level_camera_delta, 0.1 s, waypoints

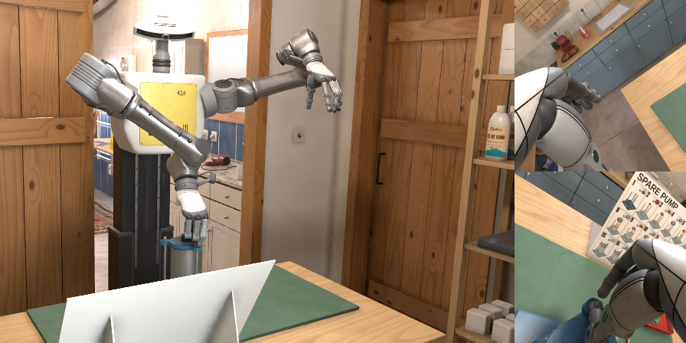R -145 441 1429, -1 100 0, 37 0 -93, 7, tips 17 34 122, 18 68 124, 7 47 80, -11 44 71. L 202 73 1780, 0 100 0, -56 0 83, 104, tips 9 10 133, 25 -112 135, 7 -113 135, -11 -113 131. Base. Camera 626, 1 16 99, 100 -4 0

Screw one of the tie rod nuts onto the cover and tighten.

R500501499501446500501t500499500i500500500m500501501r500500498 L500500500500500500500 B500500500
